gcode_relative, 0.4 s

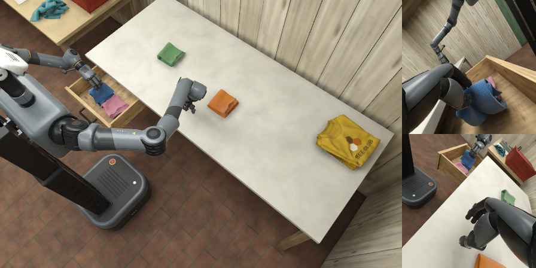R 577 -306 897, 1 -20 -98, 1 98 -20, 43, tips 17 17 124, 26 77 124, 6 77 124, -15 77 121. L 375 278 781, 1 -46 -89, 0 89 -46, 7, tips 17 -38 121, 25 -61 124, 6 -63 125, -14 -58 121. Base. Camera 60 -928 2230, 30 32 -90, 66 -75 -4

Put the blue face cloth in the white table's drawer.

T1 G91 G1 X0.0 Y0.0 Z0.0 A0.0 B0.0 C0.0 S43.3
T2 G91 G1 X-0.2 Y8.1 Z-5.7 A1.7 B0.0 C0.0 S0.0
